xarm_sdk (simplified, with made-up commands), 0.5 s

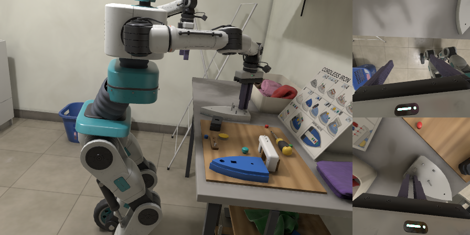R 546 52 47, 0 0 -100, -93 -36 0, 14. L 300 356 211, 0 0 -100, 0 -100 0, 128. Base. Camera 24 -1151 451, 16 92 -36, 99 -14 10
right.set_servo_cartesian([545.7, 51.7, 47.1, -179.9, 0.0, -69.1])
right.set_gripper_position(92)
left.set_servo_cartesian([299.7, 355.6, 211.3, 180.0, 0.0, 0.0])
left.set_gripper_position(850)
base.move(0.0, 0.0, 0.0)

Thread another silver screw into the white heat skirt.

right.set_servo_cartesian([545.8, 52.0, 47.1, -179.8, 0.0, -2.2])
left.set_servo_cartesian([299.8, 355.5, 211.3, 180.0, 0.0, 0.0])
